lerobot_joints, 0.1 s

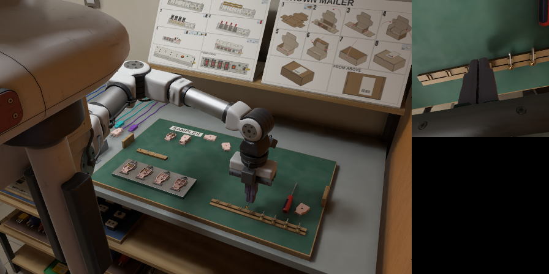R joints -18 92 95 119 91 84 80, 564 -279 863, 0 0 -100, 0 -100 0, 0. Torso joints 632. Base. Camera -130 -481 1505, 76 37 -54, 43 -90 0
{"j1.pos": -18.4, "j2.pos": 92.1, "j3.pos": 95.3, "j4.pos": 118.6, "j5.pos": 90.6, "j6.pos": 84.1, "j7.pos": 80.1, "grip.pos": 0, "t1.pos": 632.0, "forward.pos": 0.0, "left.pos": 0.0, "turn_left.pos": 0.0}

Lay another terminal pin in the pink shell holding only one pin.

{"j1.pos": -25.5, "j2.pos": 92.0, "j3.pos": 94.4, "j4.pos": 123.0, "j5.pos": 90.5, "j6.pos": 85.1, "j7.pos": 82.8, "grip.pos": 0, "t1.pos": 636.6, "forward.pos": -0.2, "left.pos": 0.1, "turn_left.pos": 0.0}
